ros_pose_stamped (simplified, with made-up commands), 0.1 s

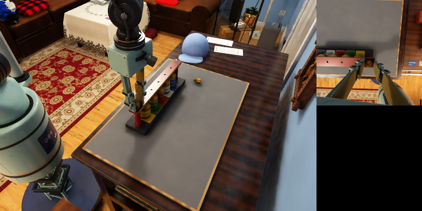R 541 -5 165, 0 0 -100, -58 -81 0, 36. Camera 622 -562 707, 0 70 -71, 100 0 0
pose: {position: {x: 0.5410, y: -0.0054, z: 0.1645}, orientation: {x: -0.952, y: 0.307, z: 0.001, w: 0.000}}
gripper: {position: 0.0365}

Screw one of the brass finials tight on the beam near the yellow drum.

pose: {position: {x: 0.5410, y: -0.0054, z: 0.1645}, orientation: {x: -0.989, y: 0.150, z: 0.001, w: 0.000}}
gripper: {position: 0.0185}
